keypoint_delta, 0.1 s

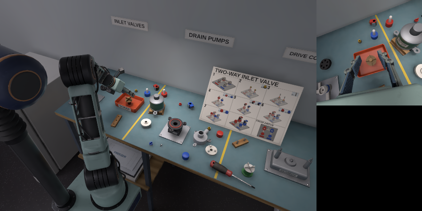R -197 771 959, 32 80 51, 84 0 -54, 60. Base. Camera 868, -1 68 74, 100 2 0

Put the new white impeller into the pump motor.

R508461495505502500508501489 B500500500
